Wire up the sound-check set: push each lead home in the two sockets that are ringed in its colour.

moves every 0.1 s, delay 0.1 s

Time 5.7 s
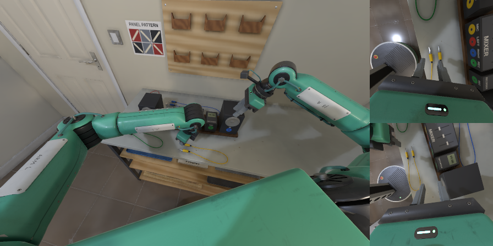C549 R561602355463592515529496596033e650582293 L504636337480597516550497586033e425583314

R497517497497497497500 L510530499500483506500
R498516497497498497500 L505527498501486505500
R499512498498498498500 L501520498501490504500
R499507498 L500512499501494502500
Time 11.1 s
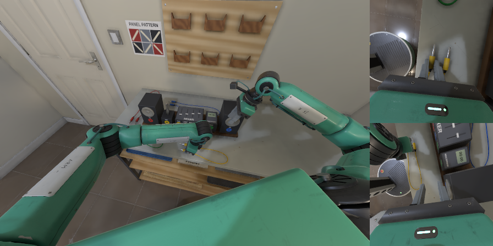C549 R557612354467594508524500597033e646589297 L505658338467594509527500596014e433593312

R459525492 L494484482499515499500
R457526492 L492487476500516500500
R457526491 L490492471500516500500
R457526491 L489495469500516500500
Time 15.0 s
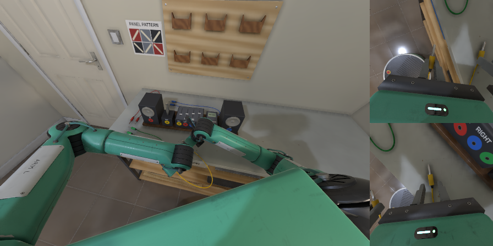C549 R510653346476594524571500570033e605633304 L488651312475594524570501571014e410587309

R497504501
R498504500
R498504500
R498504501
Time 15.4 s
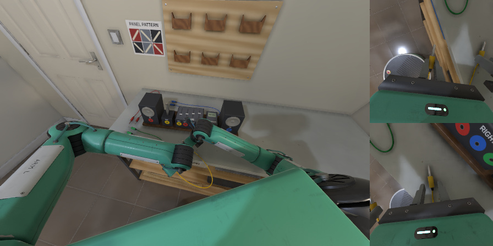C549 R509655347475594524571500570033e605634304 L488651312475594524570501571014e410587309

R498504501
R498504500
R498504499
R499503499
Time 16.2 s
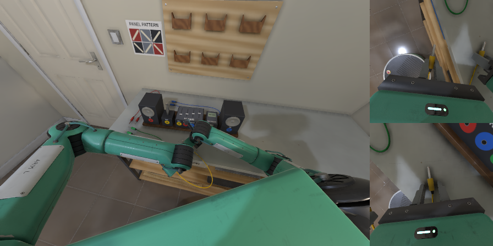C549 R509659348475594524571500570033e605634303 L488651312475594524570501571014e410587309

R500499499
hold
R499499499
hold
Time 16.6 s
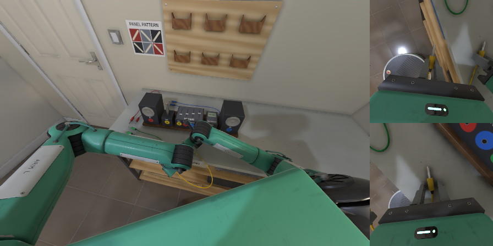C549 R509660348476594525571500570033e605634303 L488651312475594524570501571014e410587309

hold
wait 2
R499498499500500500467
hold
hold
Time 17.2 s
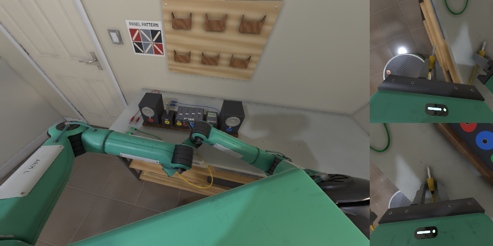C549 R508659348475594524571500570014e605634303 L488651312475594524570501571014e410587309

R500499499
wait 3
R499495499 L499495499
R499488500 L499489499
R499476502501502500500 L498478499501502498500
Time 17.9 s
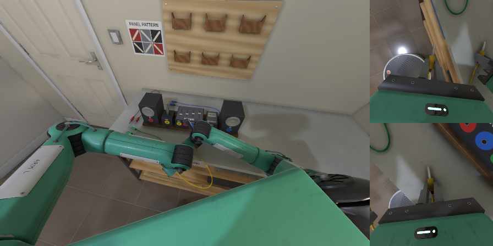C549 R508658348475594524571500570014e605634304 L488650312475594524570501571014e410586310

R499465506501504500500 L496469499501504496500
R498456511501506500500e489485527 L492462498502508493500
R497450516502508500500e494470539 L490459498503510491500
R497448519502510500500e498457546 L487459499503512490500
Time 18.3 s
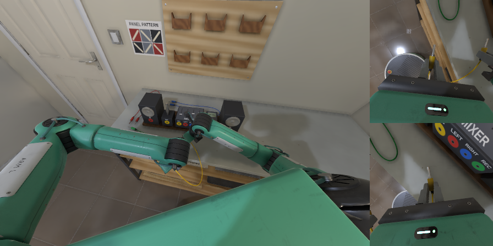C549 R508646351476593527575500567014e602631310 L486639312482595527574495567014e404580309

R497449519502512501500e499452544 L485460502504513490500
R495452517501513502500e495457537 L481462509505514491500
R494456514501513503500e492462530 L477465517505515493500
R492464509500513503500e491467525 L472471526505515497500
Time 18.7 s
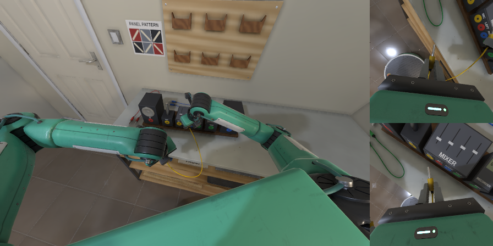C549 R507622360480592533586500551014e600609331 L479620314503594534585480549014e382568298

R491472505499513504500e491473519 L469477533505514500500
R490481502499512505500e492479514 L468485539504513503500
R490488498499511505500e493484510 L468490542503511505500
R490493495498510505500e492492507 L468495543502510507500
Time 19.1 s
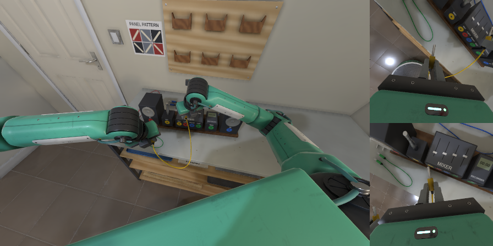C549 R504612362481591536593505536014e598601336 L468612327509592538592478531014e372563290

R490497494497510505500e492493506 L469497544502510507500
R490502494497511504500e492493506 L469501544502511508500
R489504493497511503500e489497505 L469503544502511508500
R487511491497512502500e486499505 L472509541501511508500
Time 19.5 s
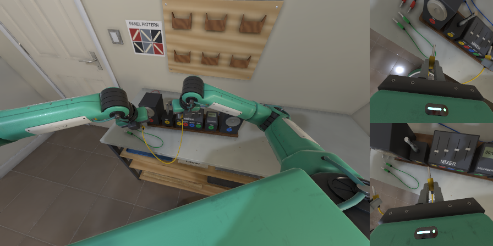C549 R499611360481592535597513518014e594597340 L453611348505592539598489514014e367560285

R487518492498513500500e484498506 L476514537500512508500
R488529493498514496500e481497507 L485523528499513506500
R489538494498514493500e477499507 L494532517498513505500
R490545496499512492500e478499506 L502539506498511503500
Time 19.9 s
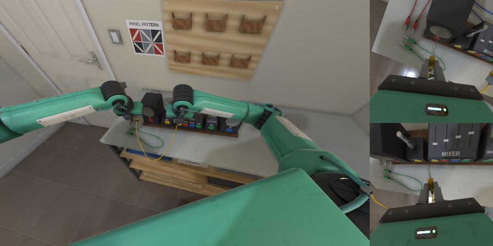C549 R493622357490593535599511498014e586596342 L445619363503593537600498496014e369563287

R493548499499509492500e481501504 L507542500498508501500
R497546501500506494500e487507500 L507540500499505500500
R499539502500504497500 L506536501499503500500
R501526502 L504525501
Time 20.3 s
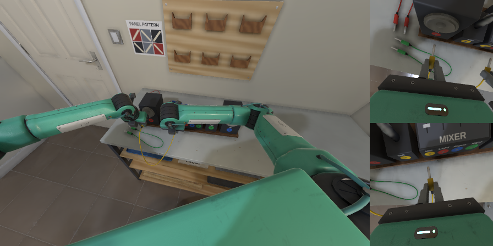C549 R491641357504594534599501486014e580598343 L447637364505594534599500486014e372571289

R501514502500500499500 L502514500
R500505500 L500505500
R500501499500500500500
hold
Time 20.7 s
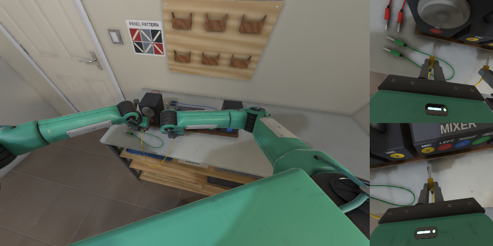C549 R491647358506594534599499485014e580600342 L447642365505594534599500485014e373573289

L501499499
hold
hold
R501499499 L501499499
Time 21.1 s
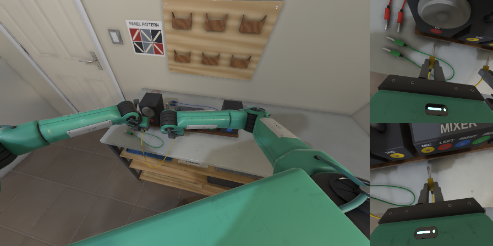C549 R491647358505594534599500485014e580600342 L447643365505594534599500485014e373573289

hold
hold
L501499499
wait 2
R501499499
R501499501
R502499504
R504498509500501500500
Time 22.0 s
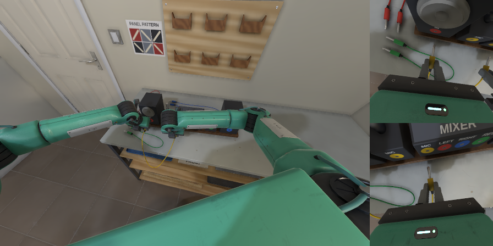C549 R491647359505594534599500485014e580600342 L448643365506594534599500485014e373573289

R506498513
R505498514500501500500
R504498512
R503498510
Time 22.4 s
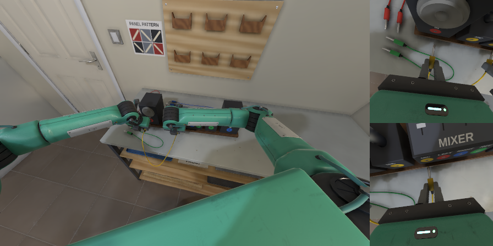C549 R493647365506594534599500484014e582599342 L448643365505594534599500485014e373573289

R502499508
R501499506
R501499505
R501499504
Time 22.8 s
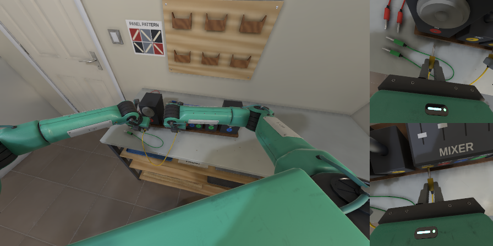C549 R494647368506594534599500484014e583598342 L448643365506594534599500485014e373573289

R501499503
R501499502
hold
hold
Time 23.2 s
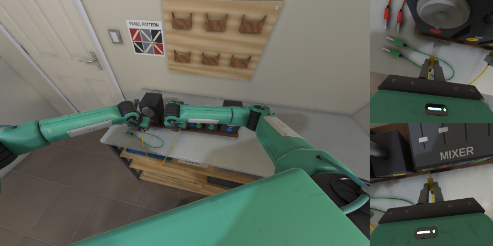C549 R494647369506594534599500484014e583598342 L448643365505594534599500485014e373573289

R500499499500501500500
hold
hold
R501499501
R502499504
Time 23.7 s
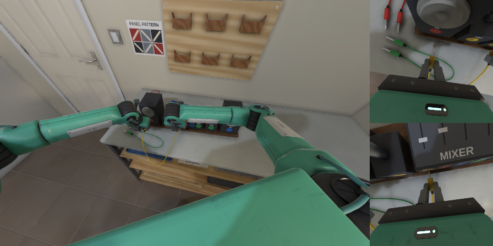C549 R494647369506594534599500483014e583598342 L448643365506594534599500485014e373573289

R502499508
R503500510
R503500512
R503500512
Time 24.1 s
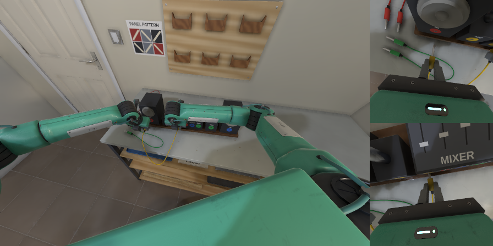C549 R494647372506594533599500483014e583597343 L448642365506594534599500485014e373573289

R503500514
R503500514
R503500511
R503500509
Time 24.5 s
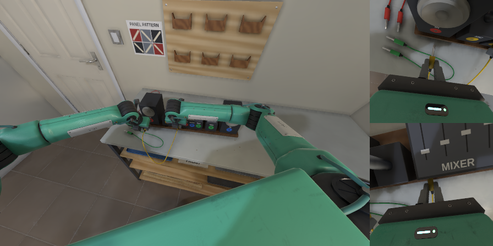C549 R495647375506594533599499483014e583597343 L448642365506594534599500485014e373573290

hold
hold
hold
R503500511
hold
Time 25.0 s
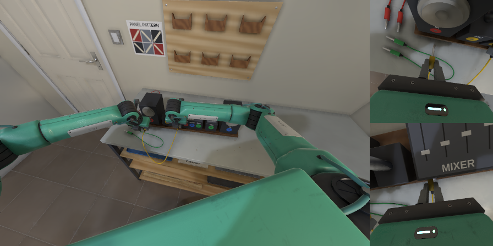C548 R495647376506594532599499483014e583597344 L448642366506594534599500485014e373573290

hold
R503500510
R502500506
R501500501
R501500499
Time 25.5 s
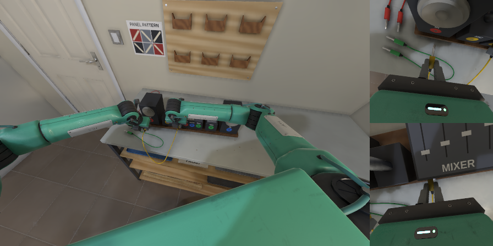C549 R495647375506594532599499483014e583597343 L448643366506594534599500485014e373573290

R501500497
hold
R501499497501500500512
R501499498499500500500
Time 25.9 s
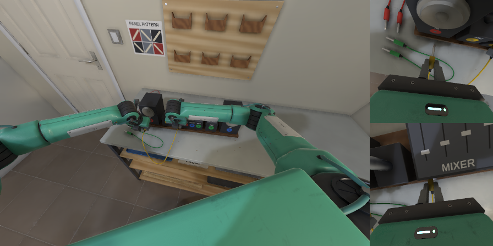C549 R495647374506594534599500483014e583597342 L448643365506594534599500485014e373573289

R501497499
R500492499
R499485496
R500474491 L501500499
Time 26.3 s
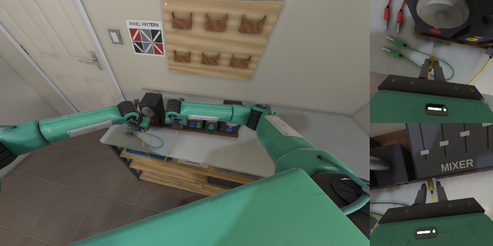C549 R495646374506594533599500483026e583597343 L448642365505594534599500485014e373573289

R503465487 L504500498500501500500
R510463483501500499500 L511501498
R518466480502500499503 L518502498
R528471479e525483499 L526503498
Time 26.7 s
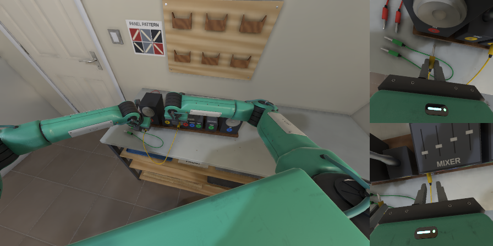C549 R497631368506594534599499483026e587591344 L451643365506594534599499484014e375574291

R535476480501500500504e534473498 L531504497500501501500
R538480480501500500500e537476494 L534505496
R538482481501500500500e535483490 L534505496
R534485482e532491488 L531505497
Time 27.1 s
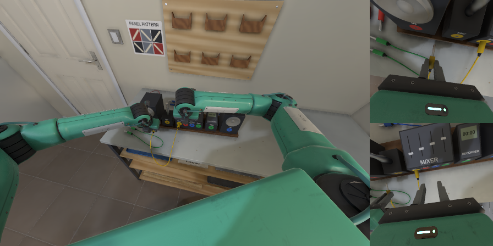C549 R509622361506593536599500483031e598583343 L462645364505594533599500483014e381576296

R529487485501500500500 L525504498
R519491490 L516502498
R510495494 L509501498500501500500
R503497497
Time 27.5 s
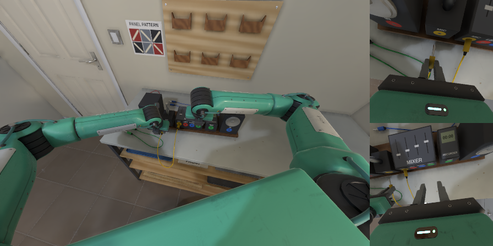C549 R521618355506593537599501483031e609580338 L472647363505594533599500483014e388578301

hold
hold
hold
R500499499
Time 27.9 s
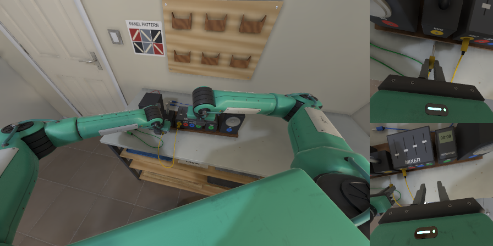C549 R522617354506593537599500483031e610580337 L473647363505594533598501482014e389578301

hold
hold
L499499499
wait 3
L500498503
L501498507501499499500
L502498511
